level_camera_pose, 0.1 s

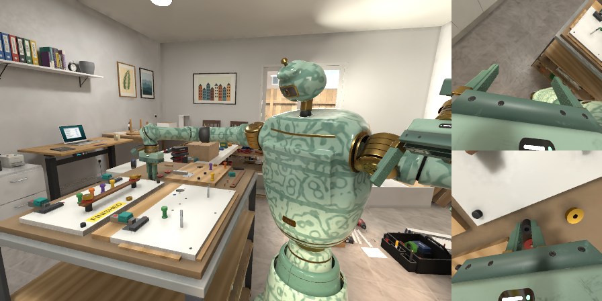R -343 334 1006, 0 100 0, -91 0 41, 18. L 294 122 323, -57 81 -15, -24 1 97, 110. Base. Camera 376, 0 20 98, 100 -2 0
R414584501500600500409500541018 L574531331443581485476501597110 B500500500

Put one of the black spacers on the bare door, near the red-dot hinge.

R414580501500600500408500539000
